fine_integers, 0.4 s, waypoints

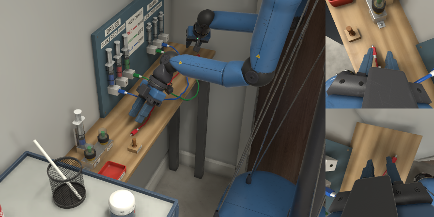R 503 -278 74, 41 -44 -80, -86 -48 -17, 32. L 501 274 61, 35 54 -77, 85 -53 2, 32. Base. Camera -79 1339 976, 33 -74 -59, -91 -41 -1
50284,-27818,7385,23982,-14969,9135,3200,50114,27393,6141,-23489,-13104,-8610,3200,0,0,0

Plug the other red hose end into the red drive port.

49641,-27885,7721,19352,-17916,6822,3200,49298,27910,5965,-18038,-18592,-6376,3200,10,5,1
